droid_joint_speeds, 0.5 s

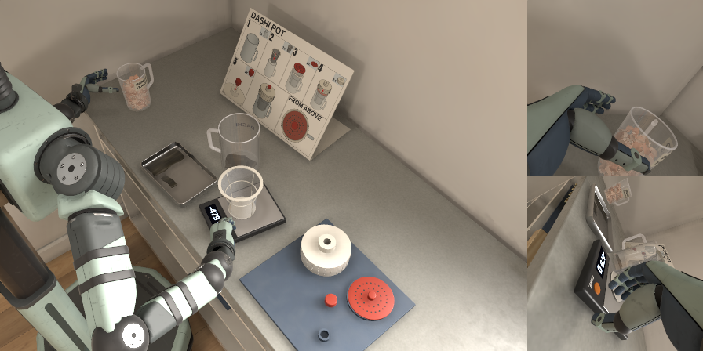R joints 116 129 30 122 25 -10 -165, 291 -326 49, 43 3 -90, 55 79 29, 40, tips 12 13 105, 17 65 105, 3 66 105, -10 66 102. L joints -12 48 133 120 -72 25 -75, 437 305 132, 93 -30 -18, -31 -95 0, 81, tips 12 11 103, 18 -89 104, 3 -90 106, -11 -90 102. Torso joints 777. Base. Camera -142 -815 1130, 47 40 -78, 65 -76 0

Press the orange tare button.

[0.13, -0.08, -0.28, -0.18, -0.16, -0.06, -0.09, 0.50, 0.000, 0.000, 0.000, 0.000, 0.000, 0.000, 0.000, 0.000, 0.000, 0.000, 0.000, 0.000, 0.01, 0.00, 0.00, 0.00, 0.00, 0.01, -0.01, 0.00, 0.000, 0.000, 0.000, 0.000, 0.000, 0.000, 0.000, 0.000, 0.000, 0.000, 0.000, 0.000, -0.002, 0.000, 0.000, 0.000]
